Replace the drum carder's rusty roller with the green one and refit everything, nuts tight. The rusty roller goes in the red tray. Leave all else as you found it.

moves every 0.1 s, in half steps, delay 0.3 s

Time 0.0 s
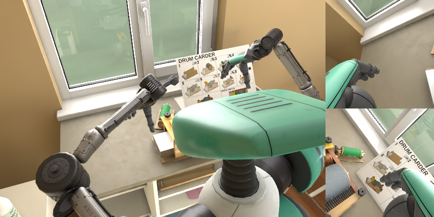C537 R565632467500600500433500574096t515488623i521606624m504606625r487607622l472604602e627641410 L473644425501600500566500425096t515512623i521394624m504394625r487393622l472396602e436615342

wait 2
R498500500
R496502499498498502500
R494504499498494502500
R492506501498492502500e490508509
R488508500495492503500e488512510
R484508499495490503500e490508509
R480510499495486503500e490506509
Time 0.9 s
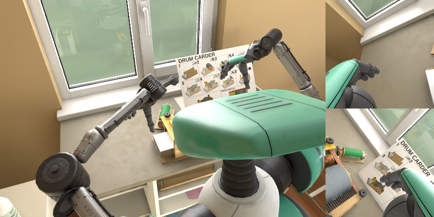C537 R564633467499600499431500572096t515488623i521606624m504606625r487607622l472604602e626641411 L473644426501600500566500425096t515512623i521394624m504394625r487393622l472396602e436615342

R478510498493484505500e488506512
R476510498493484505500e485510514
R470512497495482505500e484512513
R466510496495480507500e481510515
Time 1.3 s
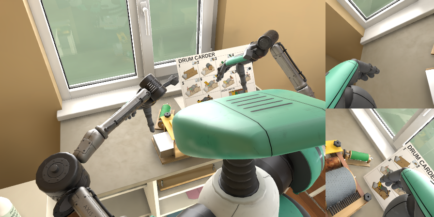C537 R560635467497600495424501566096t515488623i521606624m504606625r487607622l472604602e624643413 L473644426501600500566500425096t515512623i521394624m504394625r487393622l472396602e436615342

R464508496493478507500e479506519
R462508496493476507500e476506520
R459506493495474507500e476504520
R455504490497472508500e474504522
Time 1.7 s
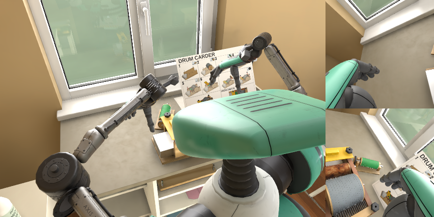C537 R553637466494599489416500554096t515488623i521606624m504606625r487607622l472604602e620644416 L473644426501600500566500425096t515512623i521394624m504394625r487393622l472396602e436615342

R453502490497472506500e472502524
R453498490497472506500e469496525
R451496490497470508500e470494523
R451494488499470508500e470492523
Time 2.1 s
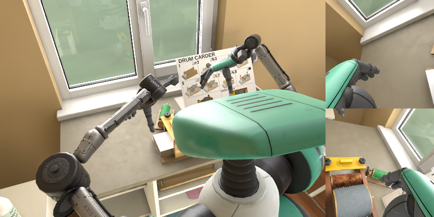C537 R543638464492598484406498535096t515488623i521606624m504606625r487607622l472604602e614644421 L473645426501600500566500425096t515512623i521394624m504394625r487393622l472396602e436615342

R453492488499472506500e470488523
R453490488499472504500e470482523
R455486488501472504500e472474522
R458484487503472505500e472474520
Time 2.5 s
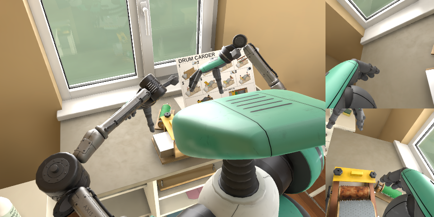C537 R533637461492598481401495512096t515488623i521606624m504606625r487607622l472604602e608642427 L473645426501600500566500425096t515512623i521394624m504394625r487393622l472396602e436615342

R462482487504474503500e475472518
R465482490504476503500e477466516
R471480493504478503500e482464513
R475478494506478501500e482462511
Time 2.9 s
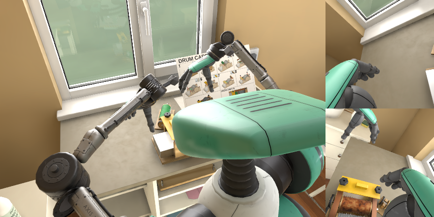C537 R523634458495598480401493490096t515488623i521606624m504606625r487607622l472604602e601636431 L473644426501600500566500425096t515512623i521394624m504394625r487393622l472396602e436615342

R479480494506480501500e484462509
R482478497506484501500e489460506
R488478500506486501500e489462504
R492476501508488499500e494460501
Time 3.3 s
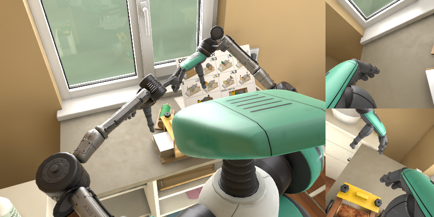C537 R516629457498599484404494472096t515488623i521606624m504606625r487607622l472604602e597628434 L473645426501600500566499425096t515512623i521394624m504394625r487393622l472396602e436615342

R495476503508490499500e494456501
R499476506506490501500e498462498
R501476506506492501500e498466498
R505478509506494499500e499468496 Le500498500
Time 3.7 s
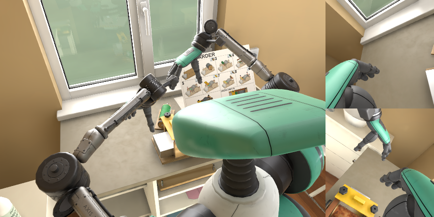C537 R514625457500599489408496462096t515488623i521606624m504606625r487607622l472604602e595619435 L473645426501600500566499425096t515512623i521394624m504394625r487393622l472396602e436615342

R507478509506496499500e501466492
R509480510506498501500e503474494
R510478510506498501500e506472491
R512480510506498501500e506472491
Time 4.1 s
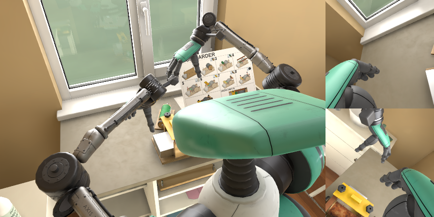C537 R514619459501600494410498456096t515488623i521606624m504606625r487607622l472604602e594612434 L473645426501600500566499425096t515512623i521394624m504394625r487393622l472396602e436615342

R511484508e503482494 L500500498
R509484508504500501500e503482494
R509488506504500501500e505488495
R509488506e503492496
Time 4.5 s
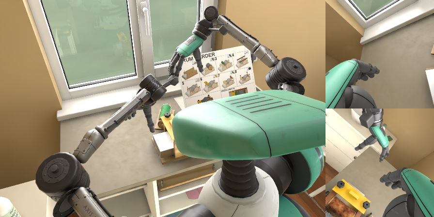C537 R517616461501600497411499455096t515488623i521606624m504606625r487607622l472604602e595607432 L473645425501600500566499425096t515512623i521394624m504394625r487393622l472396602e436614342

R507490505502500500500e503492496
R504494503e503490494
Re503496496
hold
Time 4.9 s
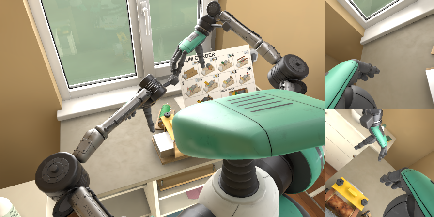C537 R518613463500600499411500455096t515488623i521606624m504606625r487607622l472604602e596604431 L473644425501600500566500425096t515512623i521394624m504394625r487393622l472396602e436614341

hold
hold
hold
hold
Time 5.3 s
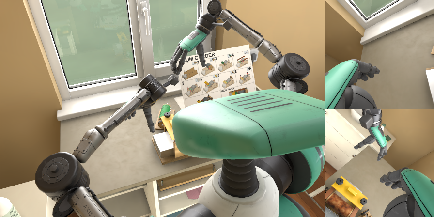C537 R519613463500600500411500455096t515488623i521606624m504606625r487607622l472604602e596603431 L473644425501600500566499425096t515512623i521394624m504394625r487393622l472396602e436614342

Li499500500m500510500r500504501
Li497500500m500534493r500524499l501512505
Li495500500m501555471r501558481l504543504
Li495500500m502548457r502559455l507562480
Lm502525462r503536450l505549456
Lm501507481r501510469l502520458
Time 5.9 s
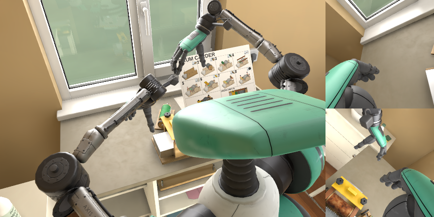C537 R519613463500600500411500455096t515488623i521606624m504606625r487607622l472604602e596604431 L473644425501600500566499425084t515512623i518395624m504431616r487425619l473414609e436614342

Lm500502493r501501490l501502479
Lm500500495r500500498
R500498500 L500498500m500500496r500499495l501499496
R502486498e495510507 L502488498r500500498l500500498e505516507
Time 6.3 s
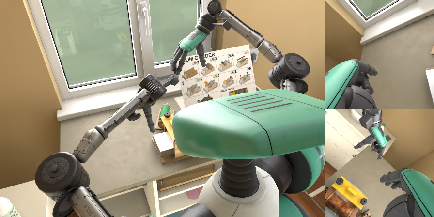C537 R519613463500600500411500455096t515488623i521606624m504606625r487607622l472604602e596604431 L473644425501600500566499425072t515512623i515395624m506456579r490461571l478462565e436614342

R503470496502500500500e486512512 L502470498r500500498l500500498e511522508
R503456496e480502513 L500454498r500500499l500500499e517512507
R503448496e472492509 L501448496e521502506
R500450498e470484507 L500452498r500499499e522496504
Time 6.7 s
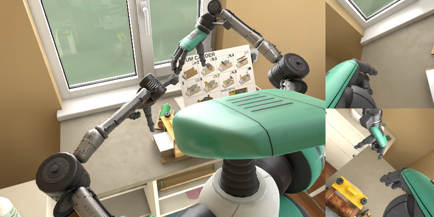C537 R519610463500600500411500455096t515488623i521606624m504606625r487607622l472604602e594605432 L473642425501600500566499425072t515512623i515395624m506456574r490461568l479461561e437617343

R498458500e473482504 L500460500e522494504
R498464502e473482504 L500464502e522494504
R498470502498498498500e473488504 L500470502e524500504
R498482502e473496502 L498484502e522510502
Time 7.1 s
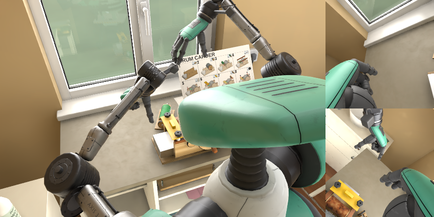C537 R519599462499600501411500455096t515488623i521606624m504606625r487607622l472604602e589602434 L474631425501600500566500425072t515512623i515395624m506456574r490460566l479461560e442616344

R498496500e479508503 L498498500e518516503
Le508512501
hold
hold
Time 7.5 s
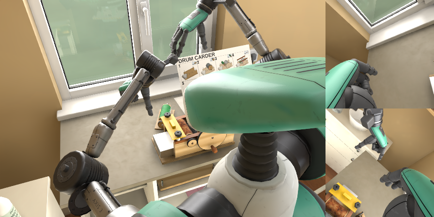C537 R519594463500600500411499455096t515488623i521606624m504606625r487607622l472604602e584601434 L473626426501600500566500425072t515512623i515395624m506456574r490460566l479461560e446617344

hold
hold
B500498495
B499494483
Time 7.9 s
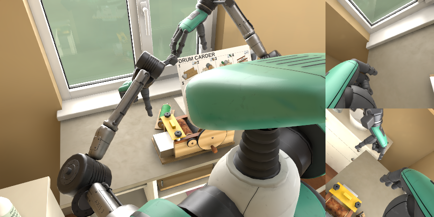C537 R519594463500600500411500455096t515488623i521606624m504606625r487607622l472604602e583602434 L473626426501600500566500425072t515512623i515395624m506456574r490460566l479461560e446618344

B497489468
B495483454
B494479443
B493476435
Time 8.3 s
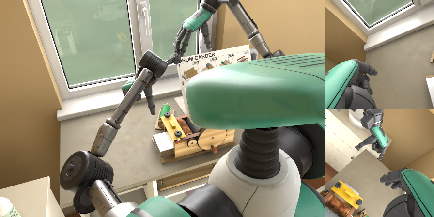C537 R527594465500600500409500459096t515488623i521606624m504606625r487607622l472604602e591602433 L480626430501600500562500422072t515512623i515395624m506456574r490460566l479461560e450618350

B493475431
B493476432
B494478437
L498498496500500500500 B495481446
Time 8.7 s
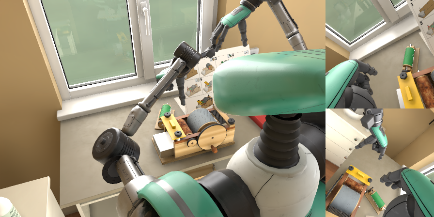C537 R571594468500600500402500480096t515488623i521606624m504606625r487607622l472604602e622602425 L517626444501600500544500410072t515512623i515395624m506456574r490460566l479461560e467618370

B496485459
R494498499 B498491474
hold
hold
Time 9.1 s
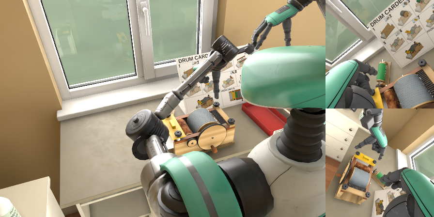C537 R598594465499600500400499493096t515488623i521606624m504606625r487607622l472604602e645602414 L541626449500600500531500405072t515512623i515395624m506456574r490460566l479461560e484618385

hold
hold
hold
hold
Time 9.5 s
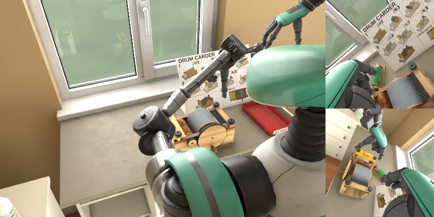C537 R600594465500600500400500495096t515488623i521606624m504606625r487607622l472604602e648602412 L543626449501600500530500404072t515512623i515395624m506456574r490460566l479461560e486618386

hold
hold
hold
hold
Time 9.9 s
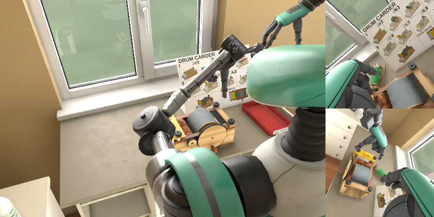C537 R601594465500600500400500495096t515488623i521606624m504606625r487607622l472604602e648602412 L544626449500600500530500404072t515512623i515395624m506456574r490460566l479461560e486618386

E501500
E517503
E545509
E576515
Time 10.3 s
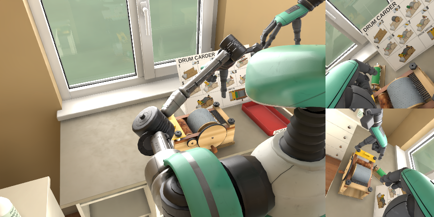C537 R600594465500600500400500495096t515488623i521606624m504606625r487607622l472604602e647602412 L544626449501600500530500404072t515512623i515395624m506456574r490460566l479461560e486618386

E594519
E593519
E571514
hold
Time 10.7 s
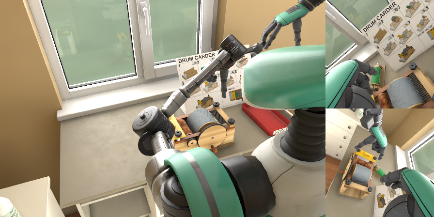C537 R600594465500600500400500495096t515488623i521606624m504606625r487607622l472604602e647602412 L544626449501600500530500404072t515512623i515395624m506456574r490460566l479461560e486618386

hold
hold
hold
hold
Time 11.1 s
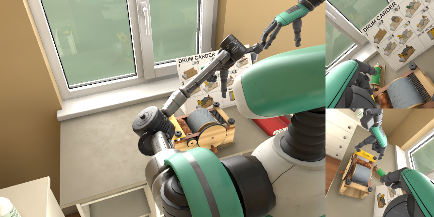C537 R600594465500600500400500495096t515488623i521606624m504606625r487607622l472604602e647602412 L544626449501600500530500404072t515512623i515395624m506456574r490460566l479461560e486618386

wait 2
L487508495500502500500t500498501i500508502e479498495
L472518489500504500500t500493502i500513502e456496487
L456526485500508500500t500488501i500516501e437492480
L445532480500510500500t500487501i500512500e426506468
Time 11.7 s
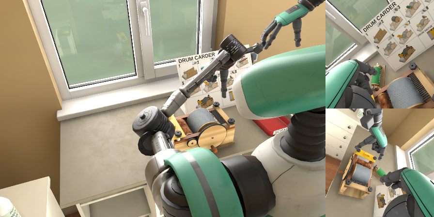C537 R601594465500600500400500495096t515488623i521606624m504606625r487607622l472604602e647602412 L542627449500600500529500404068t515511623i515399625m506456574r490460566l479461560e484618386

L432542474500512500500i500511500e424526458
L427548471500514500500i500512500e423536447
L423552470498514500500t500496498i500512500e423536439
L421552469498514500500t500492499i500505500e427532432
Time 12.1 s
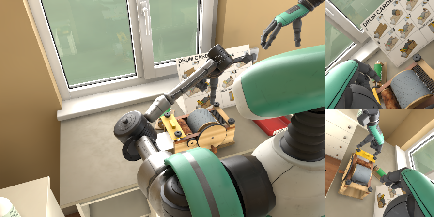C537 R600594465500600500400500495096t515488623i521606624m504606625r487607622l472604602e647601412 L531634445500600500522500402046t515497626i515415626m506456574r490460566l479461560e469620379

L423550470500512500500t500490500i500505500
L427546471500512502500t500489500
L438540476500512502500t500494500i500501500e457524435
L449532481500510500500t501487498i502516496m500500499r500500499l500500499
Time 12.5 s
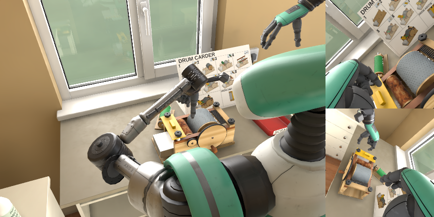C537 R600594465500600500400500495096t515488623i521606624m504606625r487607622l472604602e647601412 L514646438500600500512500401034t515489624i515425626m506457574r490460566l479461560e453627364

L464524487500506500500t500499500i500501500m500499500r499500500l501500500
L475516492t500499500i499500500m500500501r499500500l501500500
L489508495498502500500t499501501i499492502m500500501r500500501l500500501
L497502497
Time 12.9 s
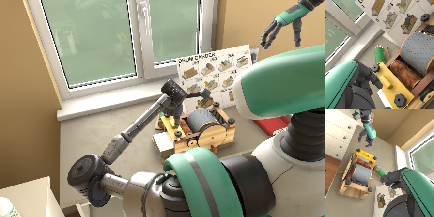C537 R600594465500600500400500495096t515488623i521606624m504606625r487607622l472604602e648601412 L503653434500600500505500400017t516478624i516435624m506456574r490460566l479461559e445630352

L500500500500500500500i500498500
L500498500t500499500
L502500500
L514506502
L527516501
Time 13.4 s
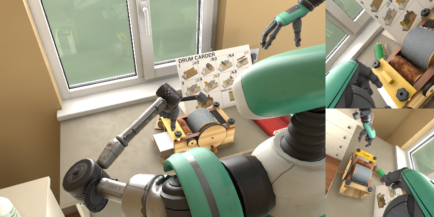C537 R600594465500600500400500495096t515488623i521606624m504606625r487607622l472604602e648601412 L501654433500600500504500400022t515479625i515428625m506456575r490460567l479461560e444630350

L529524501
L522528502
L512534501
L504538499
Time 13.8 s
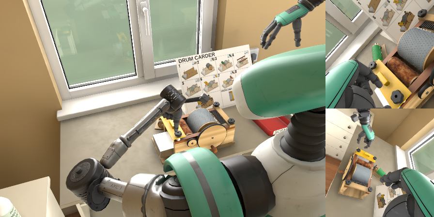C537 R600594465500600500400500495096t515488623i521606624m504606625r487607622l472604602e648601412 L506657434500600500504500400022t515479625i515428625m506456575r490460567l479461560e446632352

L500532500
L500522500
L500512500
hold
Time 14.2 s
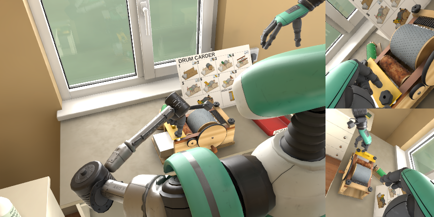C537 R600594465500600500400500495096t515488623i521606624m504606625r487607622l472604602e647601412 L507665434500600500504500400022t515479625i515428625m506456575r490460567l479461560e447635352

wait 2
Lt500494500i500504500
hold
Lt500495500i500504500
Lt500495500i500505500
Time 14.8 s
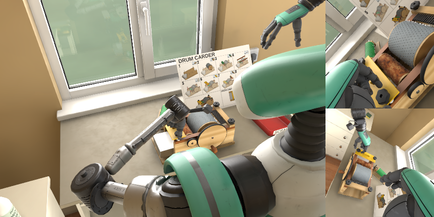C537 R600594465500600500400500495096t515488623i521606624m504606625r487607622l472604602e648601412 L507666434500600500504500400021t515479625i515428625m506456575r490460567l479461560e447636351

Lt500495500
Lt500499500i499500500
Lt500496499i500504499m500500499r500500499l500500499
Lt501491497i501509497m500500497r500500497l501500497
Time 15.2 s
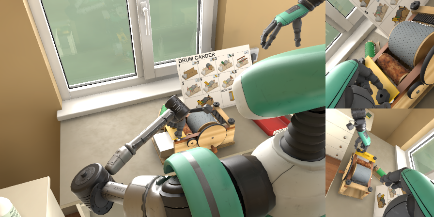C537 R600594465500600500400500495096t515488623i521606624m504606625r487607622l472604602e648601412 L507666434500600500504500400013t515472625i515433626m506457575r490460567l479461560e447636351

hold
Lt500491498i501509498m500500497r500500497l501499497
Lm500500497r500500497l501500497
Lm500500497r500500497l501500498
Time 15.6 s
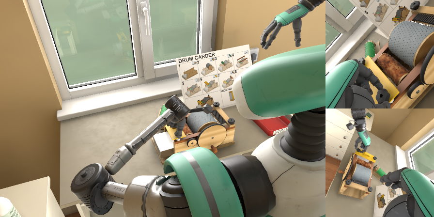C537 R600594465500600500400500495096t515488623i521606624m504606625r487607622l472604602e648601412 L507666434500600500504500400011t515471624i515434625m506456572r490460564l479461558e447636351

Lm500500497r500500497l500500498
hold
Lm500500497r500499497l500500498
hold
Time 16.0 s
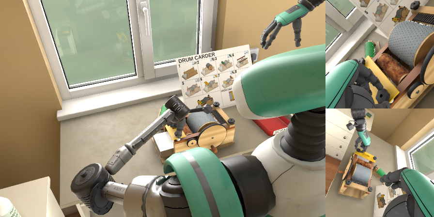C537 R600594465500600500400500495096t515488623i521606624m504606625r487607622l472604602e648601412 L507666434500600500504500400011t515471625i515434625m506456568r490460560l479460554e447636351

Lm500500497r500499498l500499498
hold
Lm500499498r500499498
hold
Lm500499499r499499499l500499499
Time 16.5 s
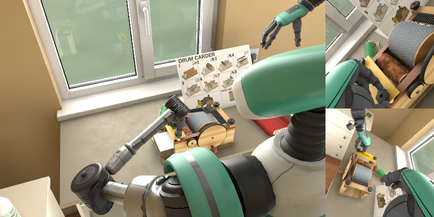C537 R600594465500600500400500495096t515488623i521606624m504606625r487607622l472604602e648601412 L507666434500600500504500400011t515471625i515434625m506456564r490459557l478460552e447636351

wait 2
Lt501496499i501504499m500500501r500501501l500501501
Lt500504500i500496500m500500502r501501502l500501502
Lt498505500i502495500m500501503r501501503l501501503
Lt493503500i507497500m500501503
Lt487498500i513502500m500500503r500500502l501500502
Lt485493500i514507500
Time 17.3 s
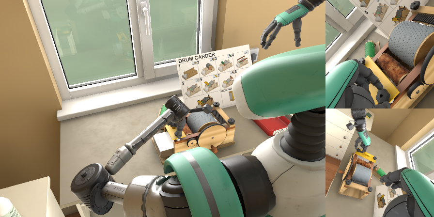C537 R600594465500600500400500495096t515488623i521606624m504606625r487607622l472604602e647601412 L507666434500600500504500400016t515474625i516431625m506455565r490459558l478460553e447636351

Lt489491500i509508500r500500502l500500501
Lt498491500i502508499m500500501
Lt506490499i496510498m500500501l500500501
Lt509489499i494510498m500500501
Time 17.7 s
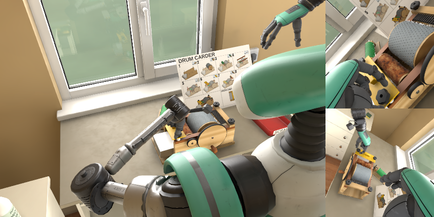C537 R600594465500600500400500495096t515488623i521606624m504606625r487607622l472604602e648601412 L507666434500600500504500400007t498469625i532437625m506455568r491459561l479460555e447636351

Lt509493500i495506499m500500501
Lt509494500r500500501
Lt510494499i495505498
Lt511494498i495504497
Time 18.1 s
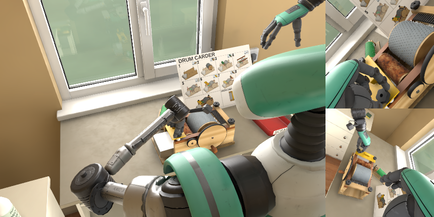C537 R600594465500600500400500495096t515488623i521606624m504606625r487607622l472604602e647601412 L507666434500600500504500400002t500466625i528441625m506455569r491459562l478460556e447636351

L500500500t512493498i493504497l500500501
Lt512492498i493505498m500500501
Lt512491497i493506498
Lt511490497i495508498
